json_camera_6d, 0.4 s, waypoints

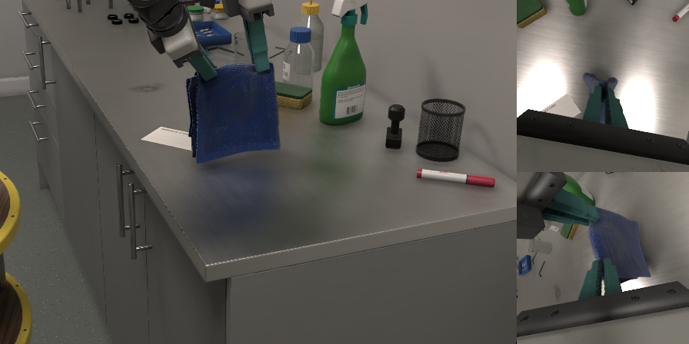R -90 -181 1402, 35 42 84, 28 81 -52, 7. L 3 -197 1443, 16 86 48, 34 41 -85, 9. Camera 1526, 3 -90 -43
{"right": {"position": [-0.090, -0.181, 1.402], "rotation": [0.896, -0.415, -0.161, 0.279, 0.806, -0.522], "gripper": 0.007}, "left": {"position": [0.003, -0.197, 1.443], "rotation": [0.925, -0.303, 0.229, 0.343, 0.406, -0.847], "gripper": 0.009}}

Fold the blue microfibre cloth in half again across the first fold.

{"right": {"position": [-0.091, -0.180, 1.402], "rotation": [0.896, -0.414, -0.161, 0.279, 0.806, -0.521], "gripper": 0.007}, "left": {"position": [0.003, -0.197, 1.443], "rotation": [0.919, -0.311, 0.242, 0.359, 0.406, -0.841], "gripper": 0.006}}
